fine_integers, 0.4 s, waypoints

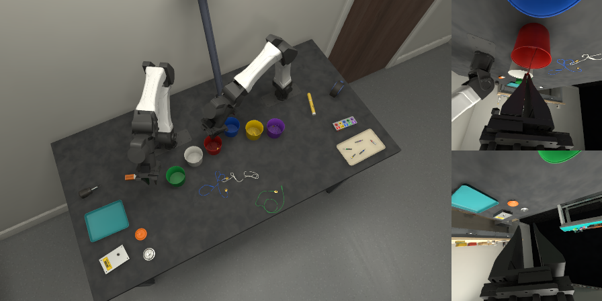R 269 -423 965, 61 -30 -73, 40 92 -5, 25. L 170 -125 904, 14 -59 -80, 97 25 -1, 3. Camera 704 -323 2033, -37 18 -91, 44 90 0
26872,-42330,96501,4663,23638,-2522,2500,17037,-12507,90362,15782,20400,-5408,273

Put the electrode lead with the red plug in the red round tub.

26870,-42324,96495,4666,23643,-2517,2533,17029,-12482,89973,15802,20426,-5385,0
